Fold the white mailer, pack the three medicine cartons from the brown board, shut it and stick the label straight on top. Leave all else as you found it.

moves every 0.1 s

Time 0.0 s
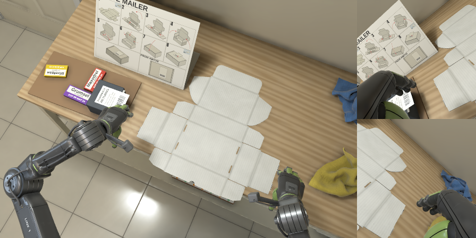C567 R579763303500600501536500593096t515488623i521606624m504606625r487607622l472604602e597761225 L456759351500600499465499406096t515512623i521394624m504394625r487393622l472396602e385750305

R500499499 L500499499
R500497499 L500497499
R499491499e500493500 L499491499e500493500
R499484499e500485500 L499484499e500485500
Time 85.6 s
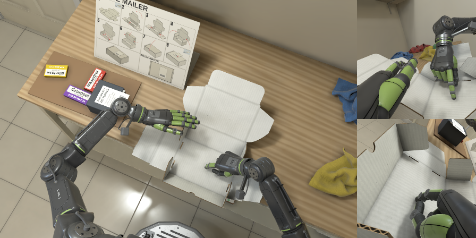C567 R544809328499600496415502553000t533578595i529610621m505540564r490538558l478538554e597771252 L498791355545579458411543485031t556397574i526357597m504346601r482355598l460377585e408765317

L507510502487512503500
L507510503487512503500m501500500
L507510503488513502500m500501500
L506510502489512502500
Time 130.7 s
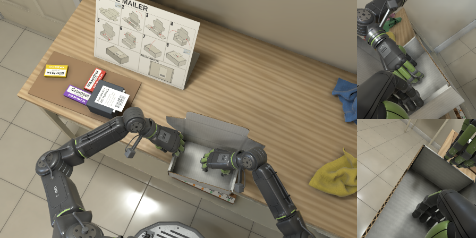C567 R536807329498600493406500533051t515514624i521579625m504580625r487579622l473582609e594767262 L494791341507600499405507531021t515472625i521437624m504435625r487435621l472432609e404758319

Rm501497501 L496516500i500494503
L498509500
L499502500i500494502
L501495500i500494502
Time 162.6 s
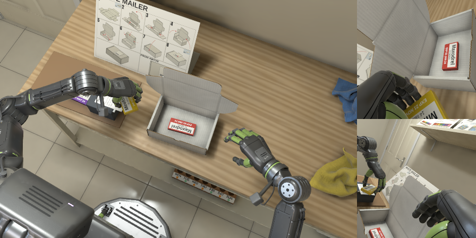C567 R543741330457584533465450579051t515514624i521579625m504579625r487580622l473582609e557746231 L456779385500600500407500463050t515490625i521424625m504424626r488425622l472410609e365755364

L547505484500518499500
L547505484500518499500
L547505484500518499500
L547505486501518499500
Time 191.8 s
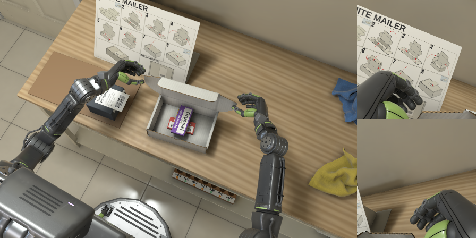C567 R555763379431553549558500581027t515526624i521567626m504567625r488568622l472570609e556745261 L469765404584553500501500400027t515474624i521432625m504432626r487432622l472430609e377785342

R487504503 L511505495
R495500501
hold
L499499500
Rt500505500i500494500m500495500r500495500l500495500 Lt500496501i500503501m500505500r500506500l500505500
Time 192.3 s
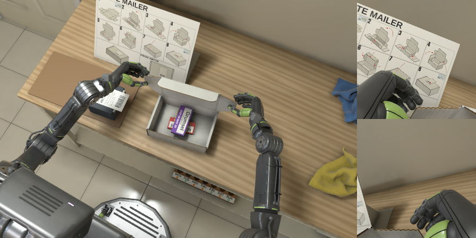C567 R551765380431553549558500581027t515526624i521567626m504567625r488568622l472570609e556745261 L472766403584554501501500400027t515474624i521432625m504432626r487432622l472430609e379785342

hold
Ri500494500m500495500r500495500l500495500 Lt500495500i500505500m500506500r500506500l500506500
Rt500504500i500494500m500495500r500495500l500495500 Lt500494500i500507500m500506500r500506500l500506500
Ri500494500m500495500r500495500l500495500 Lt500494500i500507500m500506500r500506500l500506500
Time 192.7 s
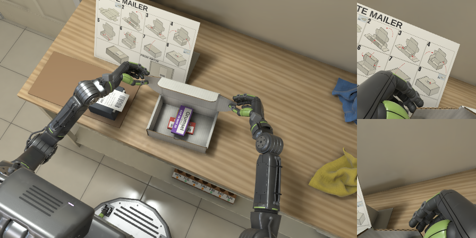C567 R552765380431553549558500581015t515531624i521560626m504561625r488562622l472564609e556745261 L472766403584554501501500400015t515469625i521438626m504439626r487440622l472437610e379785342

Rt500504500i500494500m500495500r500495500l500495500 Lt500495500i500506500m500506500r500506500l501506500
Rt500504500i500493500m500495500r500495500l500495500 Lt500494499i500507499m500506499r500506500l501506500
Rt500504500i500494500m500495500r500495500l500495500 Lt500494499i500507499m500506499r500505500l500506500
Rt500504500m500495500r500495500l500495500 Li500506500m500503500
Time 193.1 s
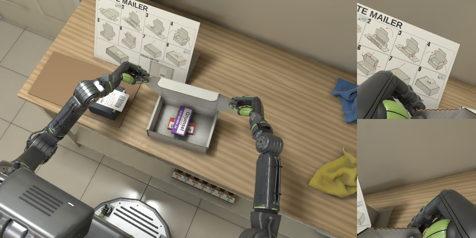C567 R551765380431553549558500581004t515535624i521553626m504555626r487556622l472557609e556745261 L472766403584554501501500400002t515463625i521446625m504445626r487447622l472445610e379785342

Rt500501500i500496499m500499500r500499500l501494500 Lt500497499i500501500m500501499r500503499l500504500
Rt500505498i500496498m500499499r500498499l501493500 L499499499t501493497i500502498m500502498
Rt501510496i500494498m500499498r500498499 Lt501489496i500504497m500504498
Rt501512496m500498498 Lr501502499
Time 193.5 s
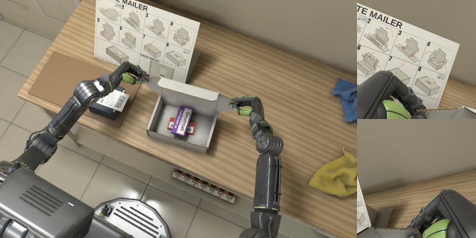C567 R552765380431553549558500581001t515536624i521550625m504553625r487554622l473550609e556745261 L472766403584554501501500400000t515462624i521448625m504445625r487449622l472449610e379785342

Ri499494498l500499500 Lt501489497i500505498m500505499l500501500
Ri499493497m500497499 Lm500505498
hold
hold
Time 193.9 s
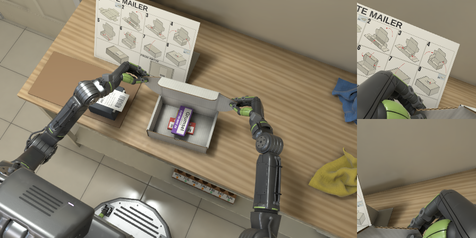C567 R551765380431553549558500581000t515537624i521549625m504553625r487554622l472549609e556745261 L472766403584554501501500400000t515461624i521448625m504446626r487449622l472450610e379785342

hold
R499499498500501500500 L499499498500499499500
R496499491500507500500 L498500490500493500500
R491500484500513500500 L497500481500487500500
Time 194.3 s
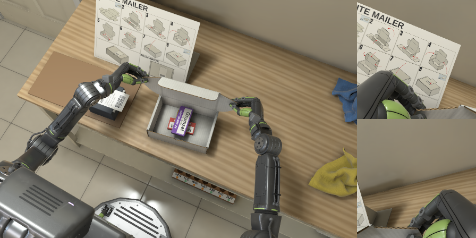C567 R551765379433553552562500578000t515537624i521549625m504553625r487554622l472549609e557744258 L472766402584553504505500400000t515461624i521448625m504446626r488449622l472450610e380787340

R486501481500515500500e506494475 L499500477500485500500
R483501483500514500500e501505481 L502500478500486500500e519512481
R480501488500514501500e496516487 L506501479499486499500e520509483
R477501491500515501500e492525494 L510502479499484499500e521505489
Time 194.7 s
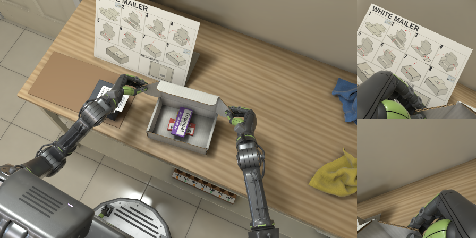C567 R546765371447554566578500563000t515538624i521551626m504553625r487553622l472549609e559745248 L471767393581553523527501404000t515460624i521447625m504446625r488449621l472450610e388792331

R474501492500517500500e490528500 L513502478500482499500e522501496
R474501493501519500500 L514503479500481500500e523497502
R474502496501519500500 L516504481499481500500e528494504
R473503498500519500500 L518506483499482500500m500501499e534495496
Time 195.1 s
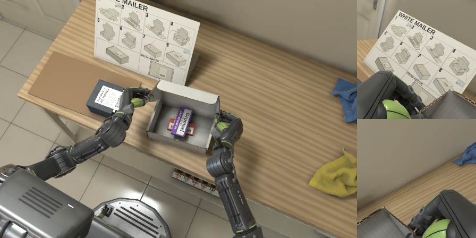C567 R538766368467553578592499539000t517537624i521553626m504551624r487553621l472549609e554756250 L477767385572553546553500415000t517461624i522446626m504448625r488451621l472450610e398791331

R473505498500517500500 L517508484500483500500e535498487
R477509495503512500500 L512511483502487499500e522502484
R480513491506507499500 L506515482505492499500
R484517488506503499500t498510497i499487496r500499500 L501519483506498499500
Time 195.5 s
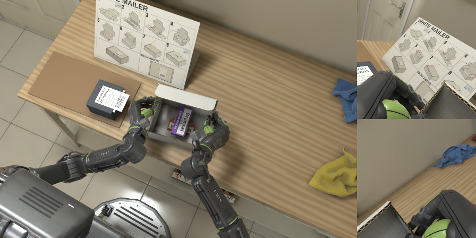C567 R531769365486548586598497518003t517536624i522556627m504551624r487553621l472549609e548766255 L481770379561549562570503429001t518461625i522443626m504448624r488451621l472450610e407792325

R488520487506499499500 L498521485506501498500t497489496m501500500
R492522488505497499500 L496523487505503498500
R494524489505496498500 L496523489505503499500
R495524491505497498500 L497524490506503499500e478505495
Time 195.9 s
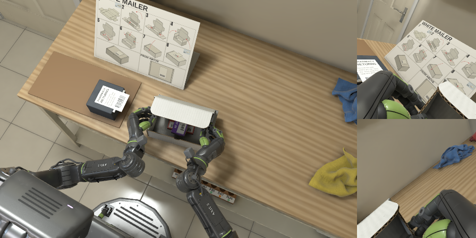C567 R529775360487541590598493518004t516535625i522556627m504551624r487552621l472549609e545771245 L479777373563541566570507429002t517461625i522442627m505447625r488451621l472450610e399796320

R496523492504497499500 L497522492505503499500t498490496i498511496m500501500e480504498
R496515496 L499514496502503500500
L501506498
hold
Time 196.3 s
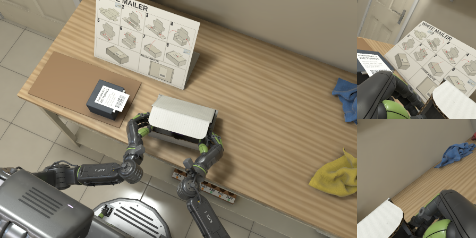C567 R529782357486536592598490519004t515535625i522556627m504551624r487552621l472549609e544773240 L478783371565536567569511428002t515462624i520443626m505447625r488451621l472450610e393797319

R497502502 L501502500
Rt501508498i498490497 Lt501489497
Rt500502499i499497499
Rt500499500i500501500m500501500r500501500l500501500
R497502502499499500500t500497500i501506501m500504500r500504500l500504500
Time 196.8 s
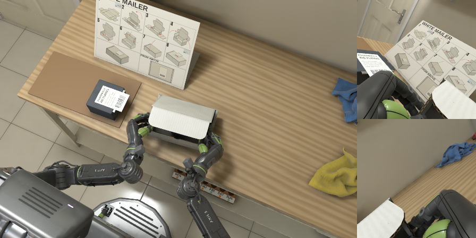C567 R528782357485536592598490520006t515533625i522556627m504551624r487552621l473549609e544773240 L478783370565536567569511428003t515462625i520442626m505446625r488451621l472450610e393797319

Rt500496500i501508501m500507501r500507500l499506500
R499501501t500484499i501520498m500516501r500519500l499523501
Rt500474499i500532494m500527501r500524501l500530501 L500501500500501500500
Rt500476500i498535492m500524501r500527501l500528500
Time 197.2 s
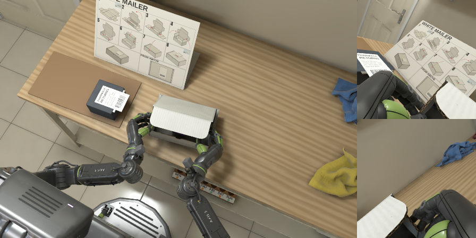C567 R528782357484536592597490520038t515518625i523575627m504568625r487570622l471570611e544773240 L478783371565536567569511428002t515461624i520443626m505446625r488451621l472450610e393797319

Rt500487500i497526493l501517499 Lt500491497i500514495
Ri499504501m500511500r500511499l501508499
Ri500493504l501504499 Li500512496
Ri501491504l501503499
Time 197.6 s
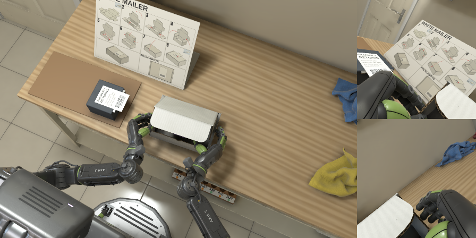C567 R528782357484536592597490520070t515505625i521594624m504587626r487588622l472588610e544773240 L478784371565536567568511428001t516462625i522445626m505447625r488451621l472450610e393797319

Ri500495502 Lm500502499
Rl500502499
R498499498i500499500
R497500493e502496495 L499500500501499500500
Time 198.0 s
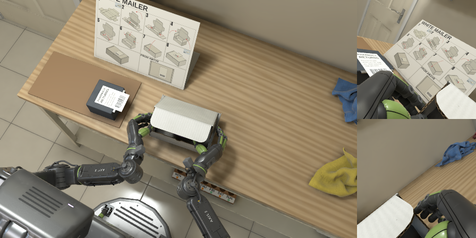C567 R528782357484536592597490520069t515505625i521589626m504588625r487589621l473588609e544773240 L478784371565536567568510428001t516462625i522445626m505448625r488451621l472450610e393797319

R496500486e503495490 L498499501
R497499479e504493483 L497499501501499499500
R503498477499499499500 L497498501502498499500
R518494482495495495500 L497498501502498499500
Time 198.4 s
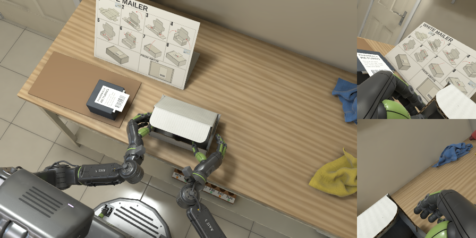C567 R528782349484537592597489521068t515505625i521588625m504588625r487589621l474587610e546769233 L477784371564534569570511430000t516462625i522445626m505448624r488451621l472450610e394797319

R530491489491491492500 L498498501502498499500
R532487494489490491500 L498498501
R527484496489490490500 L498498500501499499500
R517482498489489490500
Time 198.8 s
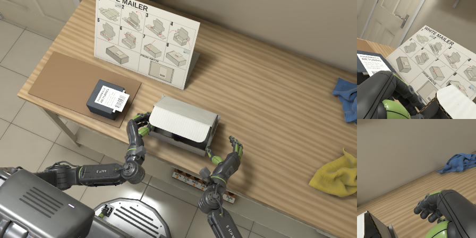C567 R540779345478551583592482535068t515505625i521589625m504588625r487589621l474587610e554751226 L477783371562533571572512431000t516462625i522446626m505448624r488451621l472450610e394797319

R509479499489489490500 L498499500
R504473501490490490500
R500468502490490491500
R497465503489490491500
